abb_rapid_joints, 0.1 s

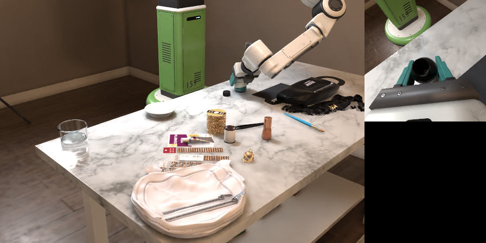R joints -27 53 135 102 -83 -84 -60, 362 -106 697, -63 36 -69, 50 87 0, 51. Torso joints 419. Camera 1327 -1315 1209, -67 62 -41, 68 73 -1
MoveAbsJ [-27.3,53.3,134.9,102.4,-82.9,-84.1,-60.4], vmax, fine, tool0;
g_MoveTo 51.1;
Set_torso [419.2];

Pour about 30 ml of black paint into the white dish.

MoveAbsJ [-27.4,54.1,134.1,104.7,-83.5,-85.0,-61.9], vmax, fine, tool0;
g_MoveTo 41.2;
